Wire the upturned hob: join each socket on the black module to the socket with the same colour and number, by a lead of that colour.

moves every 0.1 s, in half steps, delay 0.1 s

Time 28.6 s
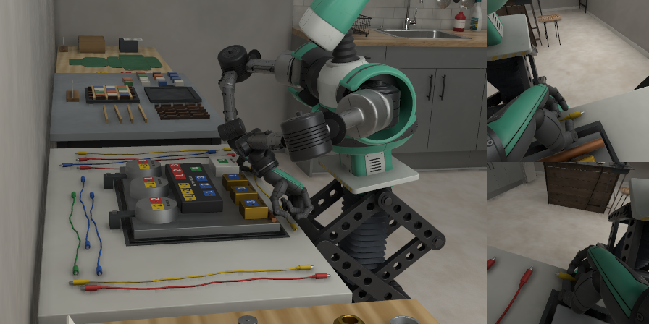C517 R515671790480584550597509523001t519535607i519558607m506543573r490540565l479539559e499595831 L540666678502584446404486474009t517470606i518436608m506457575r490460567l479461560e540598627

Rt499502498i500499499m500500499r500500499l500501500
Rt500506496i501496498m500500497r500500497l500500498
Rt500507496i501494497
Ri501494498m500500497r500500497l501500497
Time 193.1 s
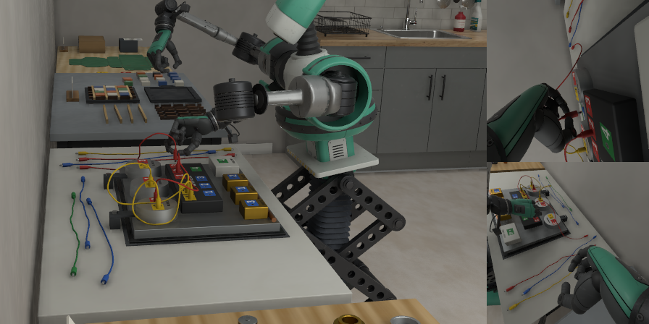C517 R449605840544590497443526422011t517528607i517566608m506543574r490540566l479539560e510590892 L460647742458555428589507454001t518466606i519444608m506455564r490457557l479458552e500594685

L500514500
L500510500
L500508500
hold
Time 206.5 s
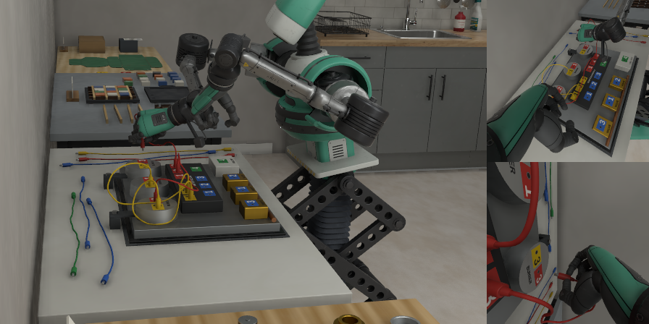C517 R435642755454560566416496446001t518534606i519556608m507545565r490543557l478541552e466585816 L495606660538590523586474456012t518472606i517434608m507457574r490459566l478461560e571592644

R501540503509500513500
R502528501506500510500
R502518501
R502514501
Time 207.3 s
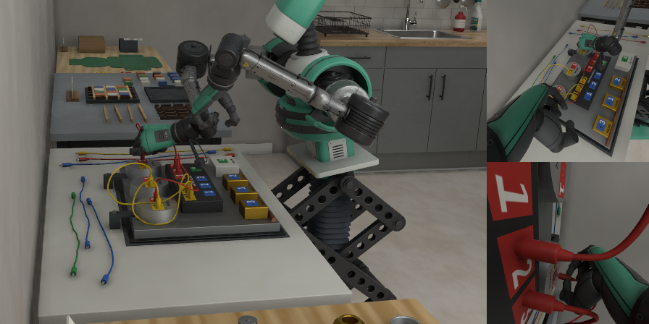C517 R436650755450553568417491446001t517534606i519556608m507545565r490543557l478541552e466590812 L495606660538590523586474456012t518472606i517434608m507457574r490459566l478461560e571592644

Rt501505497i501494497r500500499
Rt501506497
R501504503t502509496i502490495
R502508501496500503500t503518490i504483489m500500501r500500501l501500501
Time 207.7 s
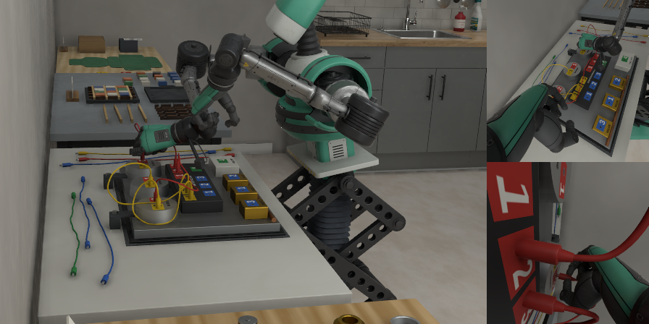C517 R436650755450553568417491445001t517535606i519556608m507545564r490542557l478541551e466590812 L495606660538589523586474456012t518472606i517434608m507457574r490459566l478461560e571592644

R502514501494500504500t505526483i506476481
R504520502491500504500t505526482i505476480m500501500r500501500l500501500
R501522503491500504500t506527481i506475479e499506502
R499526502491498504500t506526482m500500499r500501498
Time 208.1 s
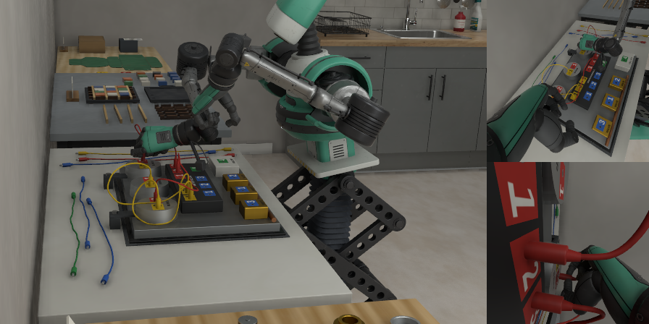C517 R436651755448555565417484446000t515536605i519556608m507545564r490543557l478542552e466591813 L496606661538590523586474456012t518472606i517434608m507457574r490459566l478461560e571592644

R500526500492498503500t506526482m500500499l500500499
R500520500
R499520502498500499500
hold
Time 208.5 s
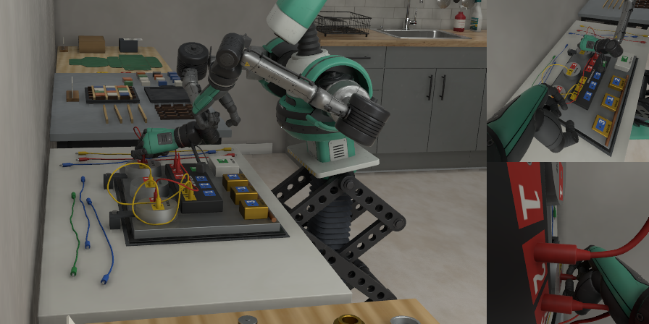C517 R436653755446557562418480447000t513536605i518557608m507545563r490543556l478542551e466591813 L496606661538590523586474456012t518472606i517434608m507457574r490459566l478461560e571592644

hold
R497522501
hold
R499510502
R500498500500500500500t507520488i505479485
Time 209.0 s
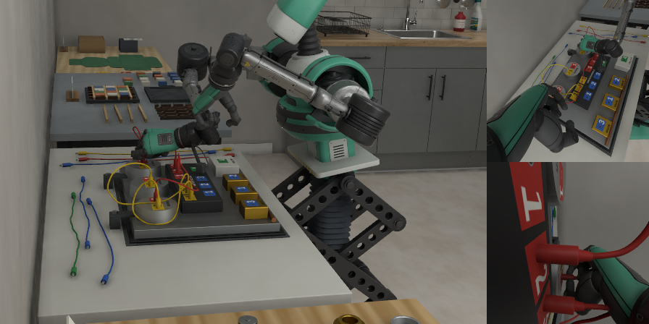C517 R436653755446557562418480447000t512537605i518557608m507545563r490543556l478542551e466592813 L496606661538590523586474456012t518472606i517434608m507457574r490459566l478461560e571592644

R500496500t502507497i501492496
R500496500t500500499i500501500
Rt499499499
Rt499498499i500502500
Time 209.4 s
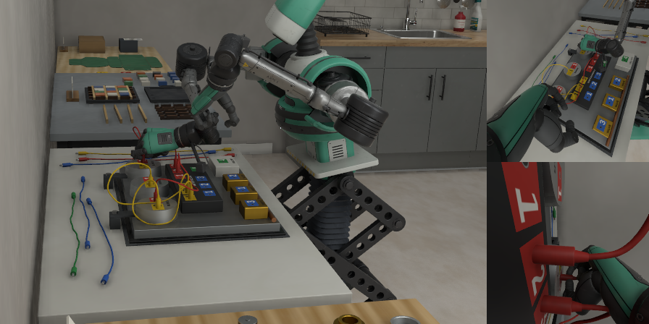C517 R436653755446557562418480447001t513536605i518558609m507545563r490543556l478542551e466591813 L495606660538589523586474456012t518472606i517434608m507457574r490459566l478461560e571592644

Rt499497500i499502500
Rt500494501i499507499m500499502r500499501l500499501
Rt503493502i499508499m500499505r500499502
Rt504496501i499506499m500498507r500498506l500499504
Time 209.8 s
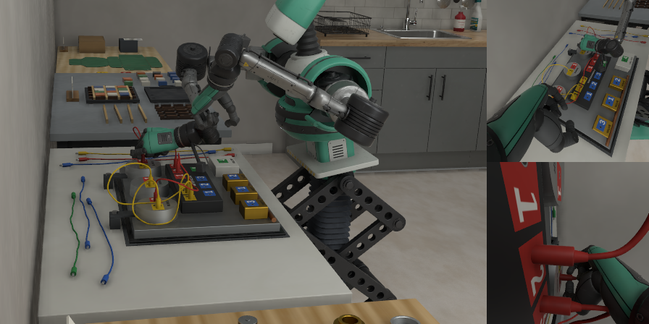C517 R436652755446557562418480447007t512531605i518562608m507545564r490543556l478541551e466591813 L495606660538590523586474456012t518472606i517434608m507457574r490459566l478461560e571592644

Rt504499501i500502500m500499507r500499504l502497505
Rm500500506r500498507l501498506
R505492494t502500500r500499505l501499504
R510484485r500499504l500501503
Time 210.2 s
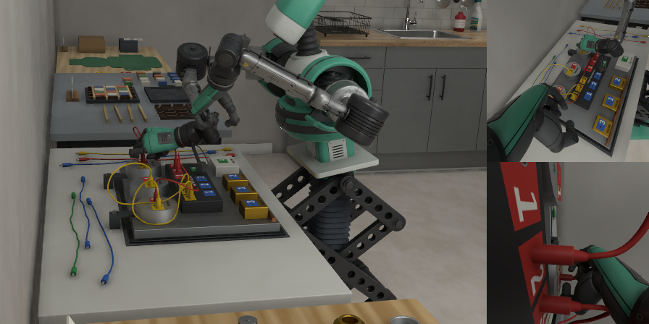C517 R436652755446557562418480447011t516529607i517566608m507543572r490540563l478539557e466591813 L495606660538589523586474456012t518472606i517434608m507457574r490459566l478461560e571592644

R519468471m500500501r500500502l501500502
R523452463496498498500
R525436463487496491500e503470499
R519426471474494480500e498466530
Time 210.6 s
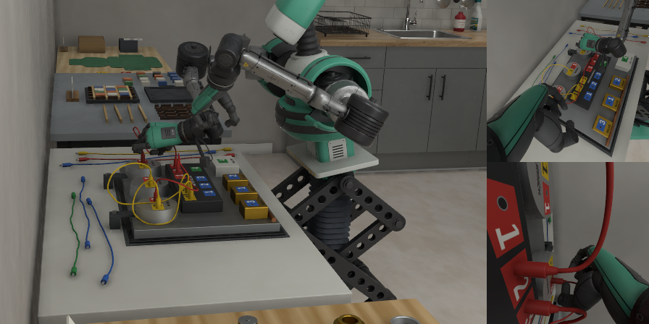C517 R440645748446559560418480447011t517528606i518566608m507544574r490540566l479539560e467588810 L495606660538589523586474456012t518472606i517434608m507457574r490459566l478461560e571592644

R500420496464492470500e493468580
R479422523455492466500
R459430546446502466500
R446444562444518465500
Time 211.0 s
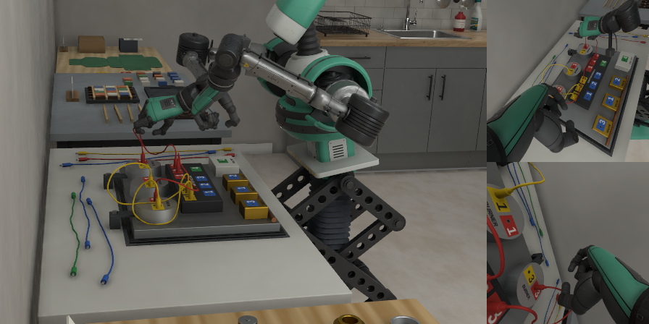C517 R439629748460584537416483448011t517528606i518566608m507544574r490540566l479539560e466584831 L495606660538589523586474456012t518472606i517434608m507457574r490459566l478461560e571592644

R437462571442530468500
R434474572440538472500e525524600
R433486574439540478500e532524592
R432492576437542484500
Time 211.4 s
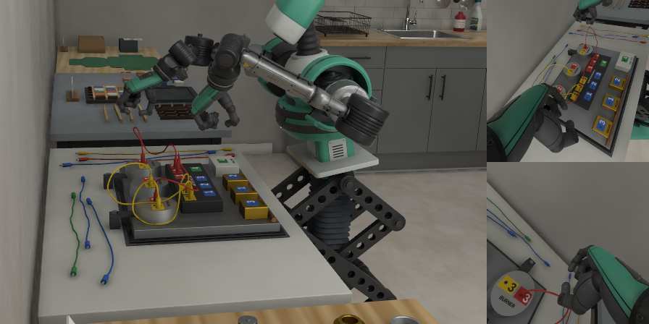C517 R427622761485599503404486476011t517528606i518566608m507544574r490540566l479539560e471589853 L495606660538589523586474456012t518472606i517434608m507457574r490459566l478461560e571592644

R432502576436544490500
R432510576437544497500
R432520577445548501500
R431528579458554503500
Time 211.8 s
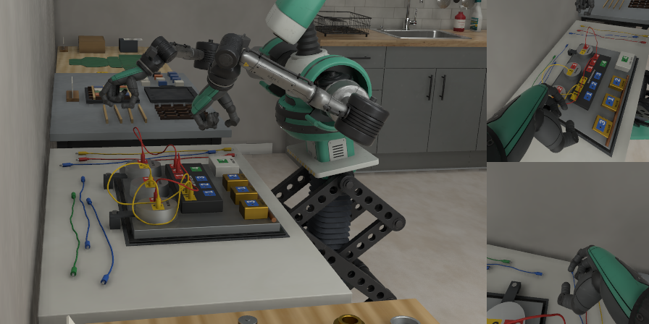C517 R412623776485591462402490514011t517528606i518566608m507544574r490540566l479539560e481597869 L495606661538589523586474456012t518472606i517434608m507457574r490459566l478461560e571592644

R430542577475558501500e512516513
R432554573487562498500e494514490
R438570565496564496500e480520472
R446588558498564495500e473528460
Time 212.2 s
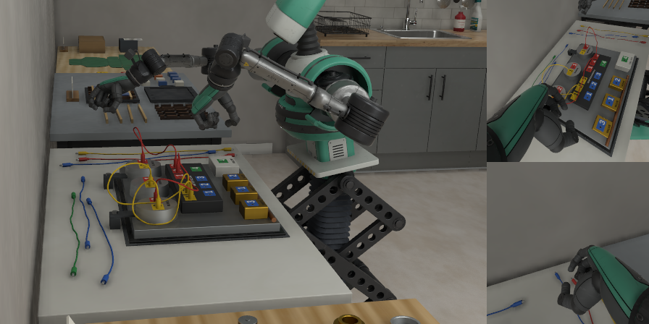C517 R397633792467584457417496556011t517528606i518566608m507544574r490540566l479539560e481601868 L495606660538590523586474456012t518472606i517434608m507457574r490459566l478461560e571592644

R458600544498562495500e471536452
R469608531497558496500e472540445
R482602518497542496500
R491586509498526499500
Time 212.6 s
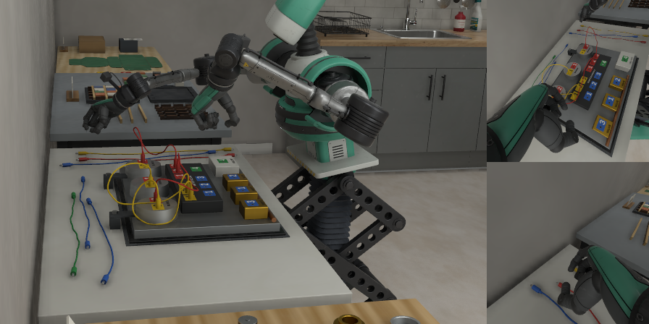C517 R388654801454585472448500585011t517528606i518566608m507544574r490540566l479539560e476609859 L495606660538590523586474456012t518472606i517434608m507457574r490459566l478461560e571592644

R497564505500512500500
R499542502
R500520500
hold
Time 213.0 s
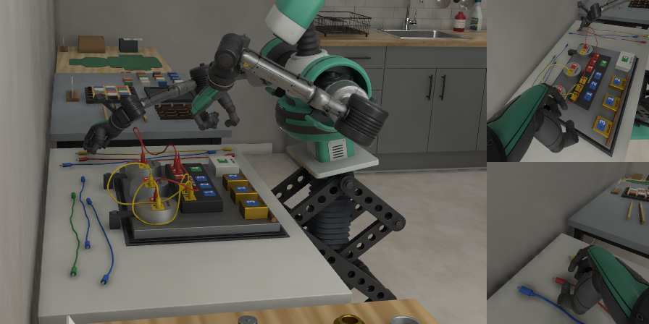C517 R387666802453585476455500589011t517528606i518566608m507544574r490540566l479539560e475613856 L495606660538590523586474456012t518472606i517434608m507457574r490459566l478461560e571592644

hold
hold
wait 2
R498502499500502500500
R496504500
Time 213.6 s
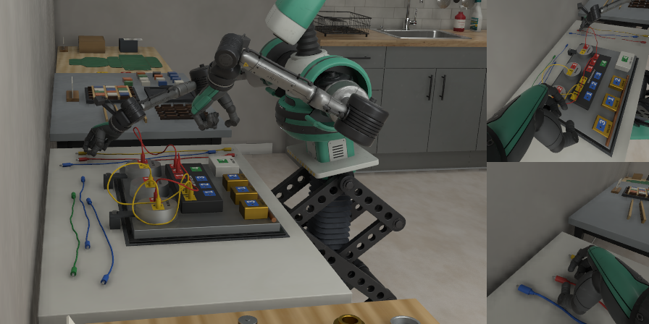C517 R387667802452585476455500589011t517528606i518566608m507544574r490540566l479539560e475613855 L495606660538589523586474456012t518472606i517434608m507457574r490459566l478461560e571592644

R494506499
R493508501501502498500
R496508500
R496506500
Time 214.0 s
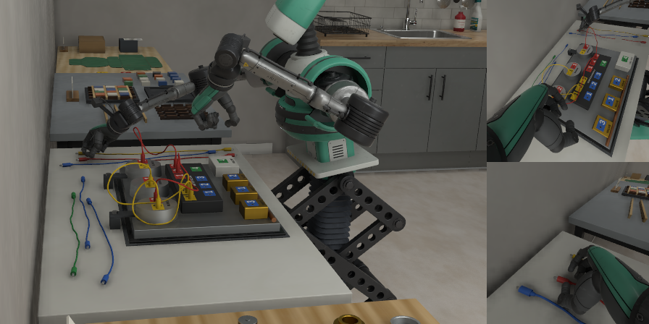C517 R386668802453585477456500590011t517528606i518566608m507544574r490540566l479539560e475614854 L495606660538589523586474456012t518472606i517434608m507457574r490459566l478461560e571592644

R496508500
R498510499
R502510501
R502510501
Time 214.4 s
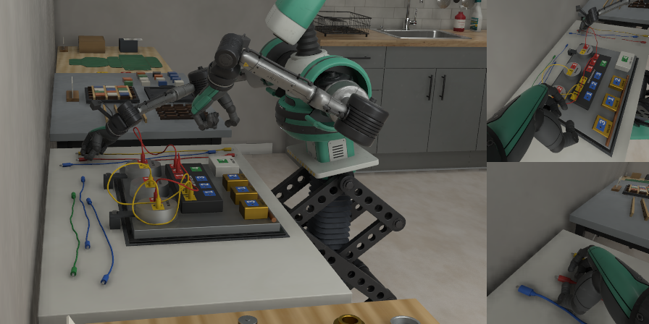C517 R385670802453585477456500590011t517528606i518566608m507544574r490540566l479539560e474615853 L495606660538589523586474456012t518472606i517434608m507457574r490459566l478461560e571592644

R500510500
R500510500
R500510500
R500510500
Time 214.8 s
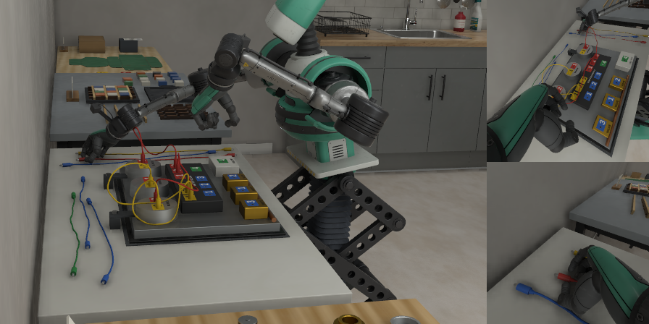C517 R385672802453585477456500590011t517528606i518566608m507544574r490540566l479539560e475616853 L495606660538590523586474456012t518472606i517434608m507457574r490459566l478461560e571592644

R500500500
hold
hold
hold
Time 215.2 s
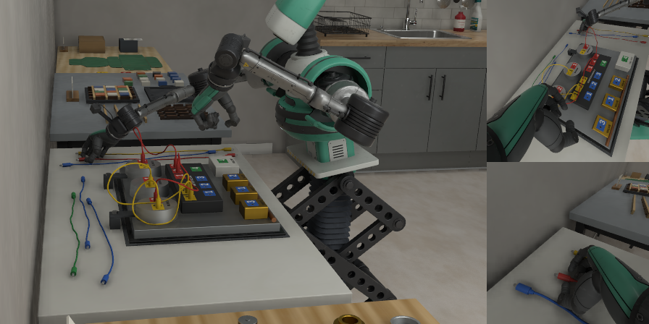C517 R385672802453585477456500590011t518528606i518566608m507544574r490540566l479539560e475616853 L495606660538589523586474456012t518472606i517434608m507457574r490459566l478461560e571592644

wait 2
R502500496
R503502495t500503500i500497500
Rt500505500i500495500
hold
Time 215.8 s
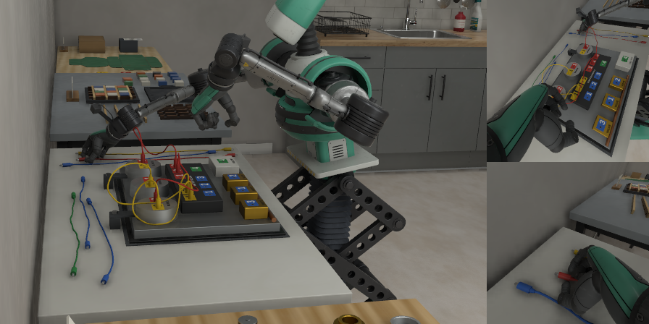C517 R385672801453585477456500590008t518530606i518564608m507544574r490540566l479539560e475616852 L495606660538590523586474456012t518472606i517434608m507457574r490459566l478461560e571592644

Ri501495500
Ri501495500
Rt500501500i501495500
Rt499502500i500495500
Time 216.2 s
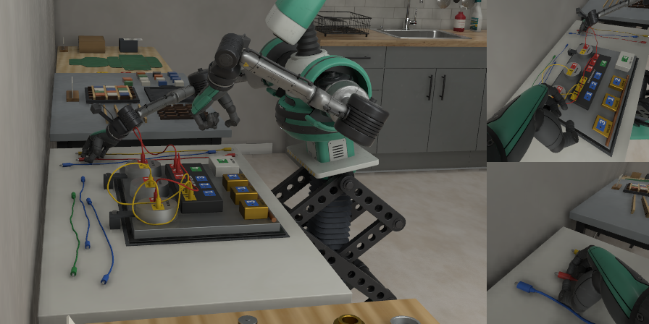C517 R385672801453585477456500590002t518533606i519558608m507544574r490540566l479539560e475616852 L495606660538590523586474456012t518472606i517434608m507457574r490459566l478461560e571592644

Rt500499500i499500500
Rt500502498i500498498r500500499l500500499
Rt500505497i501495497m500500497r500500497l500500497
Rt501508496i502493496
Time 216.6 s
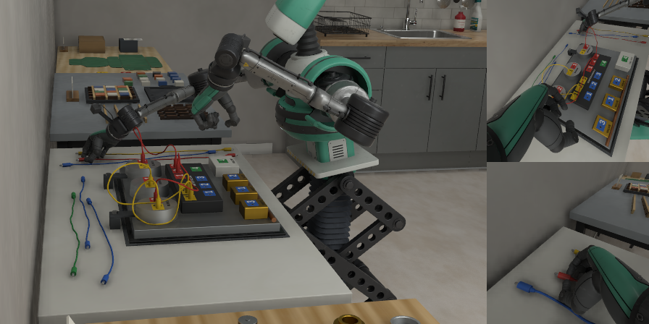C517 R385673801453585477456500590001t518534605i519557607m507544573r490540565l479539559e475616852 L495606660538589523586474456012t518472606i517434608m507457574r490459566l478461560e571592644

Ri501493497m500500497r500500497
Rt501506498m500500497r500500497l501501497
Rt500505498i500494498m500500497
Rm500500497r500500497
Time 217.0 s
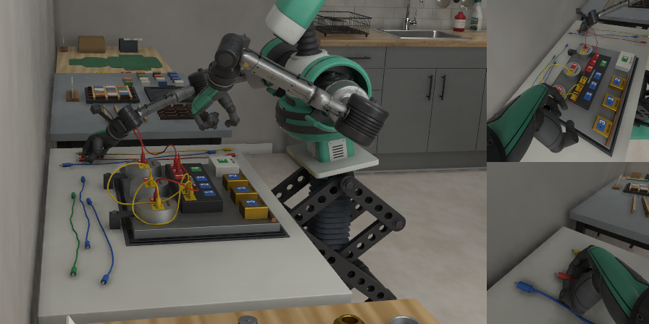C517 R385673801453585477456500590000t518535606i519556607m507544569r490540561l479540555e475616852 L495606660538590523586474456012t518472606i517434608m507457574r490459566l478461560e571592644

R500498500t500506498m500500497r500500497l500500498
R500484500i501493496m500500497l500500498
R503462499i501494497m500500497r500501497l500500498
R506428496504492497500t501503498i501497498m500500497l500501498
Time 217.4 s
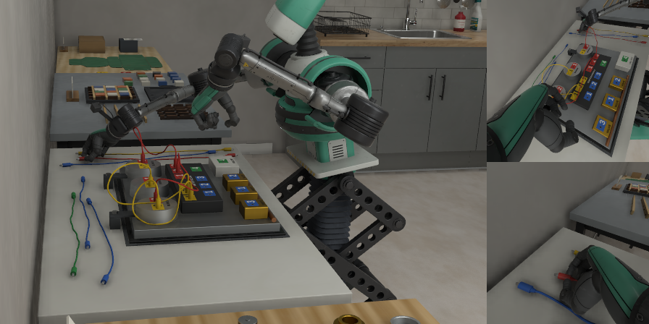C517 R386669801453585477456500590000t517535606i519556608m507544565r490540558l479540553e475615853 L495606660538589523586474456012t518472606i517434608m507457574r490459566l478461560e571592644

R512402490507482490500t501503499m500501498l500501499
R522388480512468481500r499502499e495446518
R531388471519454476500t501504498i501495498l500501500e494440512
R541394458524446474500t501505497i501494497e492446503
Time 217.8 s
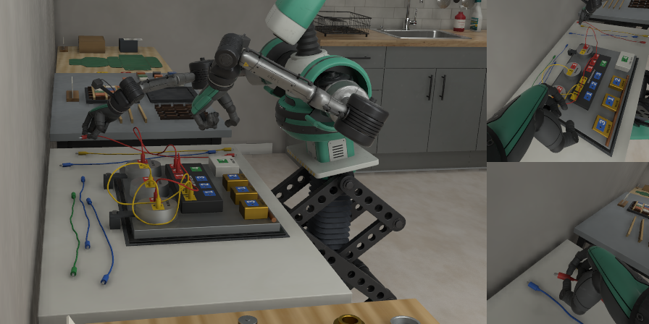C517 R390647797469592476437499578001t518534606i519556608m507545563r490542557l478541552e474605857 L495606660538589523586474456012t518472606i517434608m507457574r490459566l478461560e571592644

R550406449529444474500t501506497r500501499e489452490
R560418439531442478500t501507497i501493496l500500499e486456479
R566428432532442481500t500508497e485458472
R574442425535444484500m500500499
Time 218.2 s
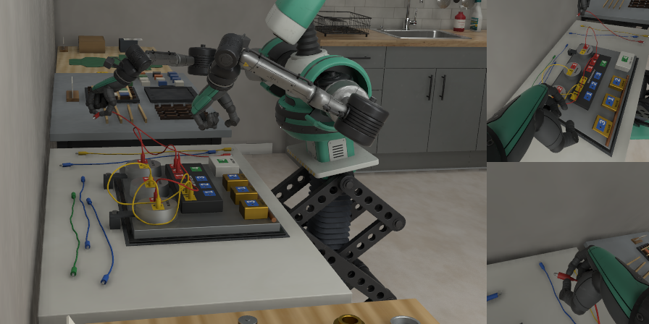C517 R404630785492599490411498545001t518535606i519556608m507545563r490543556l478541551e471595853 L495606660539589523586474456012t518472606i517434608m507457574r490459566l478461560e571592644

R576450422536444487500t500509496i501491496
R579462419538444492500t501507497i501493497
R583468416538444495500t501508496i501492495e484468443
R584476415538446499500t501507497i501493496e487466437
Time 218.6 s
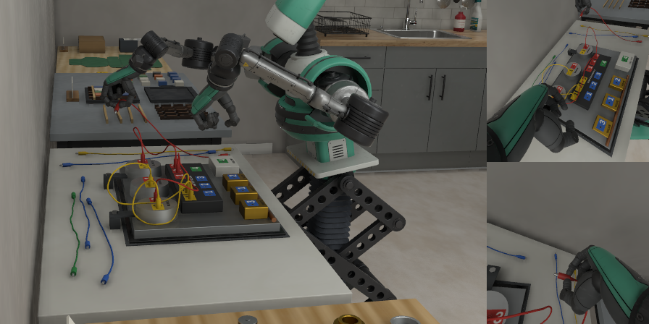C517 R421621769498599516400497505000t518535606i519556608m507545562r490543556l478541551e468589843 L495606660538589523586474456012t518472606i517434608m507457574r490459566l478461560e571592644

R584484415537446503500t501508496i502492495e490468432
R586492414537444507500t501507497i501493496e493472434
R586498414535444511500t501505498i501495497e496478428
R586504414533446515500t501504499i501496498m500500501e500478424
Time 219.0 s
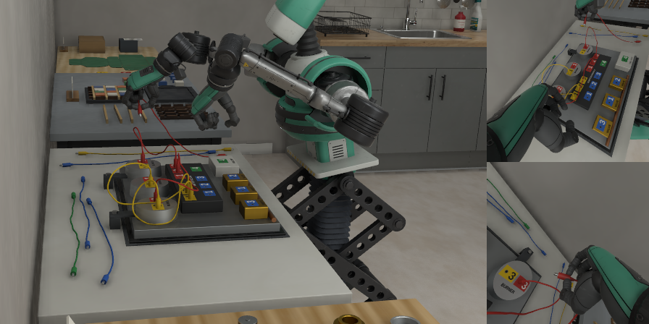C517 R438618752482591538407497463001t518535606i519556608m507545562r490543556l478541551e466582828 L495606660538589523586474456012t518472606i517434608m507457574r490459566l478461560e571592644

R585510413534446517500i501496498r500500501l501500501e504482421
R584520415532444521500e509484421
R583530416528444525500t500505498m500500501e513484426
R577546423524446528500t500504498
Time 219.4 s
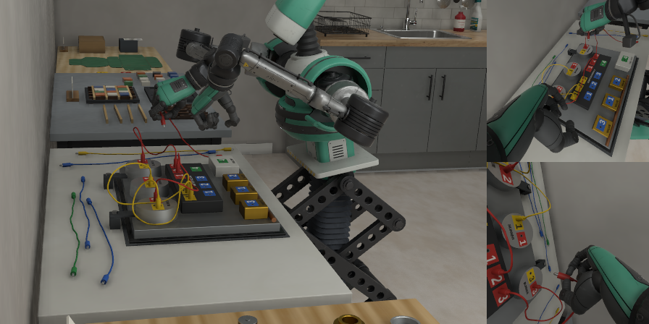C517 R455622734451575544430497429001t518534607i519556608m507545563r490543557l478541551e468579811 L495606660538589523586474456012t518472606i517434608m507457574r490459566l478461560e571592644

R567558431520450526500t500505498
R546574449513462518500t501506497i501495497
R522576471505478512500i501494497m500500499r500500499
R504562488t501507496i501493496
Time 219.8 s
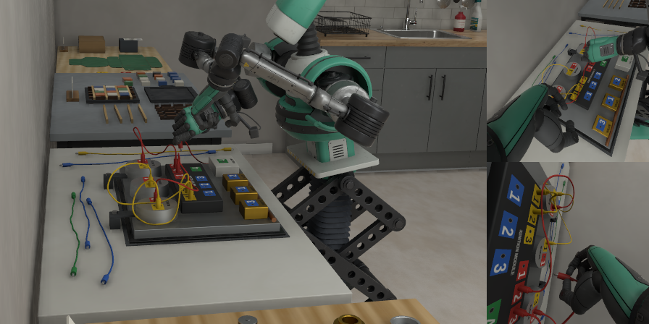C517 R465635722429561535453497412001t518535606i519556608m507545564r490543557l478541552e471582799 L495606660538589523586474456012t518472606i517434608m507457574r490459566l478461560e571592644

R496540498500498500500t501506497i501494496l500500499e501510494
R496518503t500504499i500496498e500502500
R499504502l500501500
Rt500504498m500500501r500500501l500500501
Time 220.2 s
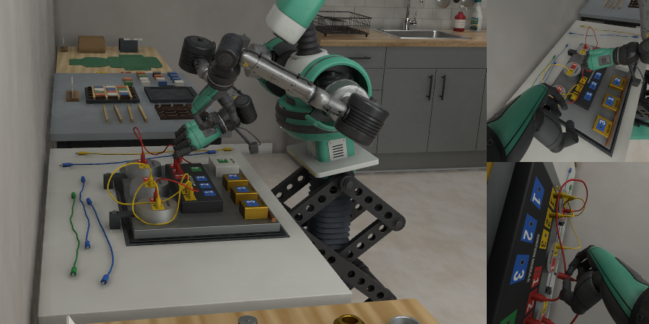C517 R464641722429561535454497411001t518534607i519556608m507545563r490543556l478542551e471584799 L495606660538590523586474456012t518472606i517434608m507457574r490459566l478461560e571592644

Ri501495498
hold
hold
R501518503500500509500e499520493
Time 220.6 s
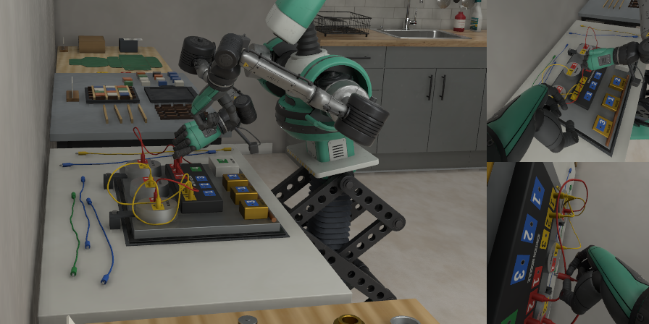C517 R464641722429561534454497411001t518534606i519556608m507545564r490543557l478541552e471584799 L495606660538589523586474456012t518472606i517434608m507457574r490459566l478461560e571592644

R502536505500500518500e500542487
R502538505500500518500t500505498i501495497e502544487
R503526504501500512500e503532490
R504520502e500528496
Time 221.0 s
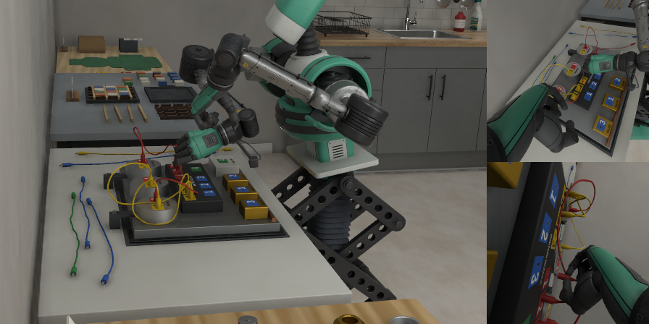C517 R464647723423554534455492411001t517534606i519556608m507545564r490543557l478541552e471592796 L495606660538590523586474456012t518472606i517434608m507457574r490459566l478461560e571592644

R502516501e500528500
R497510501e500522504
R499508502e500520504
Rt501506498
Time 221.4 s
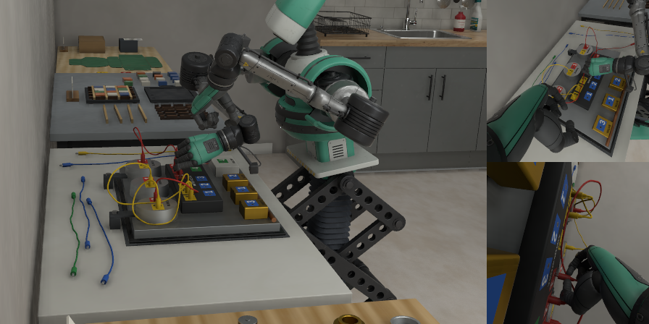C517 R464649723423553534455491411001t517535606i519556608m507545564r490543557l478541552e471597797 L495606660538590523586474456012t518472606i517434608m507457574r490459566l478461560e571592644

R500504500500500500500i501494497r500500499
Rt502507497i501493496m500500499l501500499
Rt502508497i501492496
Rt502512494i502489493l501500500
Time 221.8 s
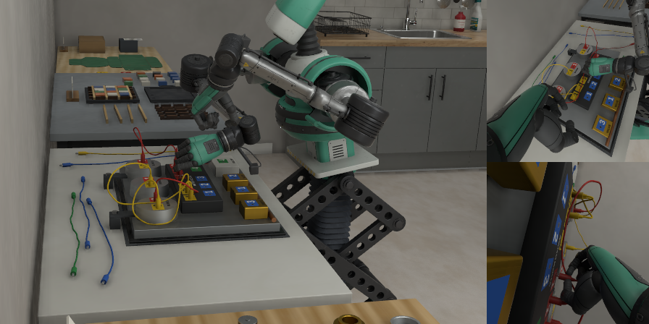C517 R464650723423553534455491411001t516535606i519556608m507545563r490543556l478541551e471597797 L495606660538589523586474456012t518472606i517434608m507457574r490459566l478461560e571592644

R502508501496500500500t504520488i504481487m500500501r500500501l500500501e499512502
R503514499491500500500t505527481i506475479e499526506
R503520499491500500500r499500500e500532509
R502520501489500499500t507527481i505474478m500500499l500500499e499530511
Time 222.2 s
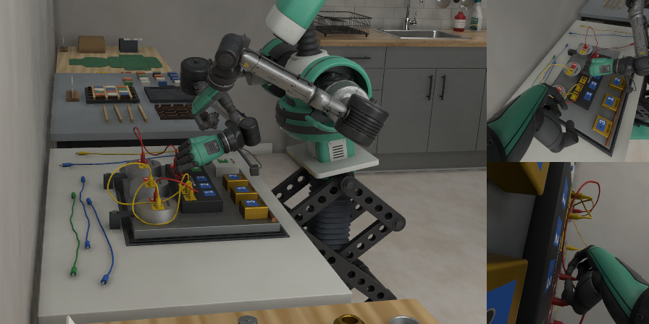C517 R465651722422555532455486412000t514536606i519556609m507545564r490543557l478541552e470601798 L495605661538590523586474456012t518472606i517434608m507457574r490459566l478461560e571592644

R502524501489500499500
R498526499492498498500r500501499
R498522499496498498500
hold
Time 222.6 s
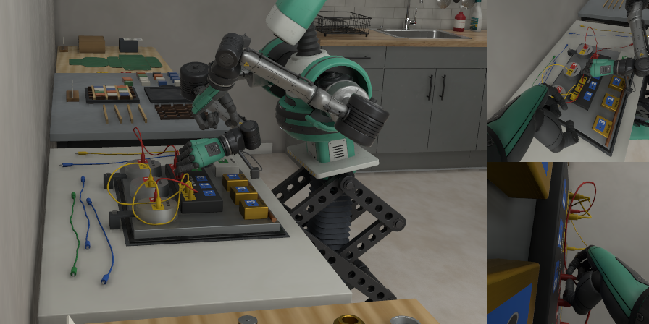C517 R465653723423557527455481413000t513537605i519557609m507545563r490543556l478541551e470604800 L496605661538590523586474456012t518472606i517434608m507457574r490459566l478461560e571593644

R498518499501500498500
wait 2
R498520499
R496522498
R498510499500500500500
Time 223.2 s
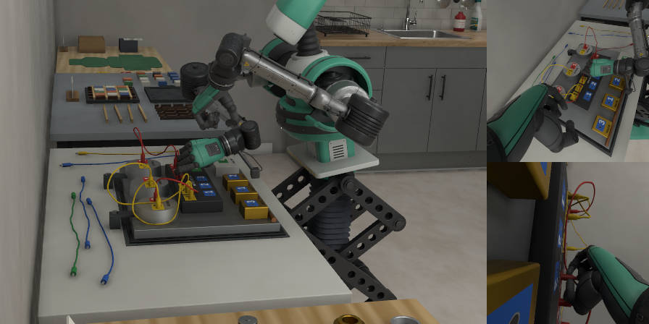C517 R465653723423557527455480413000t512537605i518557609m507545563r490543556l478541551e470604800 L496605661538590523586474456012t518472606i517434608m507457574r490459566l478461560e571593644

R498498499
R498496499t508519488i504480484m500500502r500499501l501500501
Rt506505497i501496494m500499507r500499504l501498506
Rt505493500i499508498m499498508r500498505l501498505
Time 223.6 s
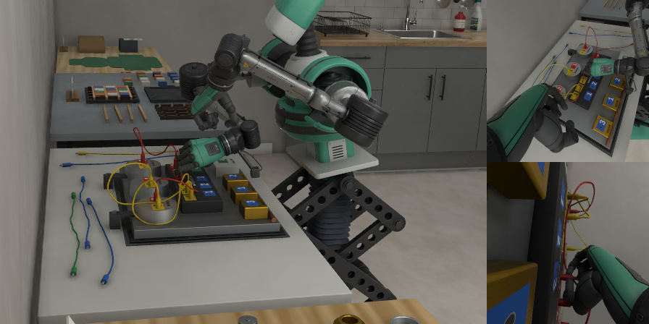C517 R465652723423557527455480413000t513536606i519557609m507544565r490543558l478541552e470604800 L495606660538589523586474456012t518472606i517434608m507457574r490459566l478461560e571593644

Rt504491501i498510499m499500506r500498508l501498507
Rt503491502i498510501m500500506
Rt501495501i499505501m500500502r500498503l500500503
Rt500499500i500501500m500500502r500500502
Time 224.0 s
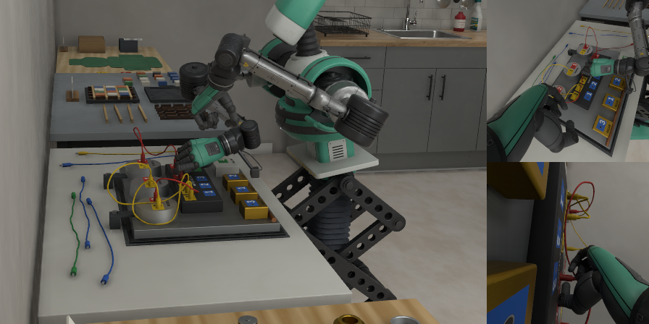C517 R465652722423557527455480413013t518527607i517567608m506543573r490540565l479539559e470604800 L495606660538590523586474456012t518472606i517434608m507457574r490459566l478461560e571593644

R502498501i500499500m500500501r500500501
R508492497t499501500
R515482492i500499500
R528468485t500501500
R539454480500498500500e511514479
